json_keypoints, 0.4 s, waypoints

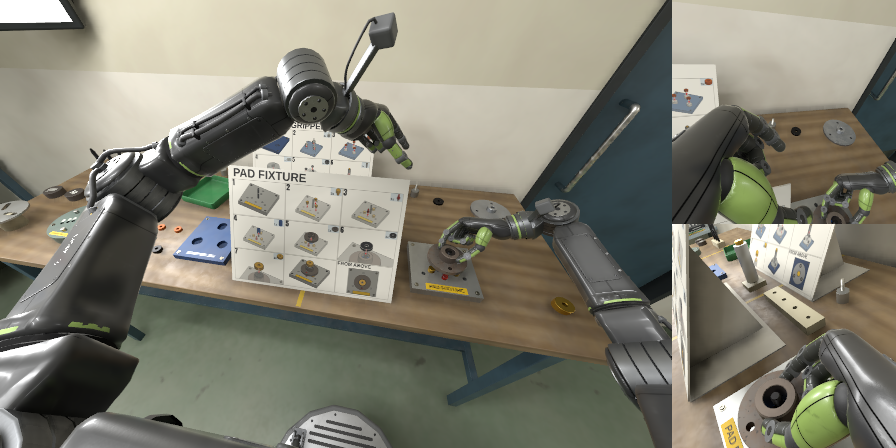R 516 -213 983, -52 55 -65, 74 68 -1, 23, tips 15 21 124, 15 72 125, 7 45 62, -10 43 56, -22 42 51. L 523 -46 1234, 0 -73 -69, -100 -1 0, 40, tips 15 -9 124, 15 -85 125, 6 -43 74, -10 -40 66, -22 -39 59. Base. Head 10 44. Camera 107 13 1430, 71 13 -69, 17 -98 0
{"right": {"points": [578.3, -278.8, 1061.0, 500.5, -227.0, 982.8, 532.0, -198.0, 982.3], "thumb": [14.8, 20.7, 124.3], "index": [15.5, 71.8, 125.2], "middle": [6.5, 45.1, 62.3], "ring": [-10.0, 43.4, 55.6], "little": [-21.7, 41.9, 50.6]}, "left": {"points": [522.9, 41.1, 1316.7, 493.3, -46.5, 1234.5, 553.2, -46.1, 1234.4], "thumb": [15.3, -9.1, 124.3], "index": [15.0, -84.7, 125.2], "middle": [6.3, -43.2, 73.9], "ring": [-10.3, -40.3, 66.0], "little": [-21.6, -39.5, 59.5]}, "base": [0.0, 0.0, 0.000], "head": [0.175, 0.760]}

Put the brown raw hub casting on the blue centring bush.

{"right": {"points": [578.3, -278.8, 1049.0, 506.3, -221.7, 970.7, 526.2, -203.4, 970.4], "thumb": [20.0, 49.6, 116.1], "index": [18.8, 44.2, 116.1], "middle": [6.6, 44.3, 62.8], "ring": [-10.1, 43.7, 55.4], "little": [-21.3, 41.9, 50.5]}, "left": {"points": [523.2, 42.3, 1317.0, 493.6, -45.3, 1234.8, 553.5, -44.9, 1234.6], "thumb": [15.3, -9.7, 124.1], "middle": [6.4, -43.9, 73.4], "ring": [-10.3, -40.2, 65.9], "little": [-20.9, -39.6, 58.9]}, "base": [-0.1, -0.4, 0.000]}
